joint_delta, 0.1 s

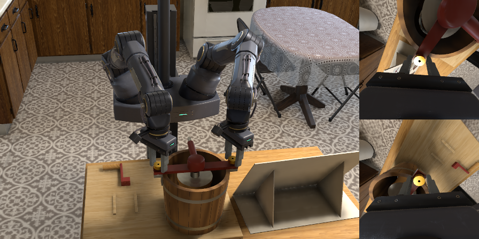R joints -21 63 -19 42 -3 80 61, 646 -87 239, 0 0 -100, -76 -66 0, 38. L joints -2 59 18 47 -36 82 -44, 645 154 241, 0 0 -100, -89 -45 0, 38. Torso joints 591. Base. Camera 1669 -175 1045, -84 13 -53, 14 99 2

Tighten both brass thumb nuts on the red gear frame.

R517497552497452504213500 L480494448504545488791500 B500500500
